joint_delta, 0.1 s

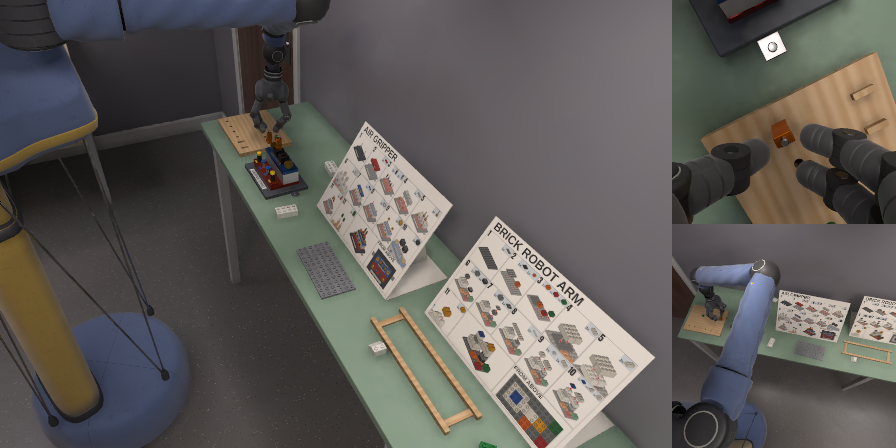R joints 88 22 -115 90 -64 4 25, 751 -64 79, -10 3 -99, -69 72 10, 20, tips 0 -22 176, 15 21 178, -15 21 178. Torso joints 911. Base. Camera -207 -1364 1004, 54 54 -65, 73 -69 4

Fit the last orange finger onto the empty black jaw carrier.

R488497497489507493494501t500500499i500500500m500500500 B500500500
